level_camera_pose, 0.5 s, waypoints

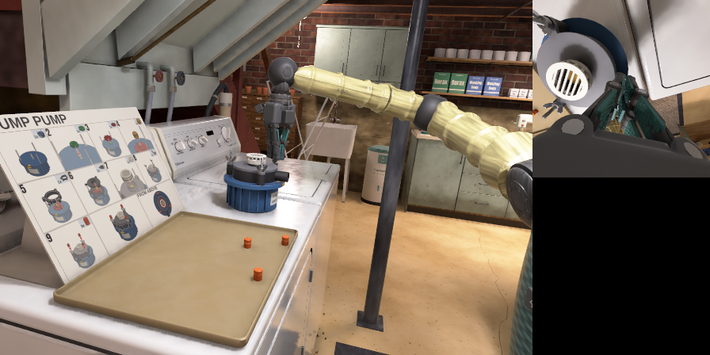R 42 191 1079, -1 100 0, 79 1 61, 3. Camera 342, 2 24 97, 100 -7 0
R511548520499600500579501561003

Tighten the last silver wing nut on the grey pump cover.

R510548520500600500593500463000
